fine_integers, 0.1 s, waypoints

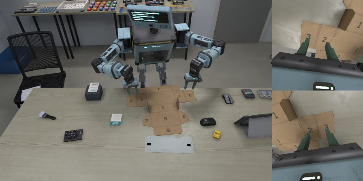R 537 -214 109, 1 15 -99, -2 -99 -15, 50. L 537 215 109, 1 -15 -99, 2 -99 15, 51. Base. Camera 1717 -209 1169, -75 1 -66, 7 100 -6
53660,-21417,10911,-29958,315,-114,4978,53713,21529,10897,29932,349,127,5061,0,0,0

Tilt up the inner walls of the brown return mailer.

52340,-23929,10424,-30412,313,-34,4978,52215,23976,10478,30368,217,63,5061,-37,65,-5
